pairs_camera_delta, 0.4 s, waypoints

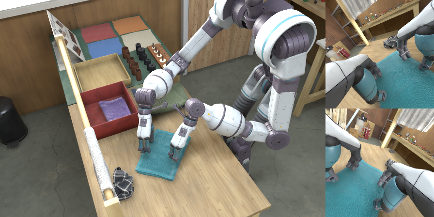R -69 186 1483, 13 74 66, -29 66 -69, 46, tips 21 25 153, 30 91 154, 6 92 154. L 69 216 1446, -6 70 71, 42 -63 65, 46, tips 21 -25 153, 30 -91 155, 6 -91 154. Base. Camera 1221, -4 -71 -71

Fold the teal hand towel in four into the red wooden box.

R: position x=+2 y=+13 z=+12 rotation rx=+0.1 ry=+0.0 rz=+0.0 grip=-1 thumb thumb_x=+0 thumb_y=+0 thumb_z=+0 | L: position x=+1 y=+13 z=+11 rotation rx=+0.4 ry=+0.1 rz=-0.1 thumb thumb_x=+0 thumb_y=+0 thumb_z=+0 index index_x=+0 index_y=+0 index_z=+0 middle middle_x=+0 middle_y=+0 middle_z=+0 | base forward=+0 left=+0 turn_left=+0.0
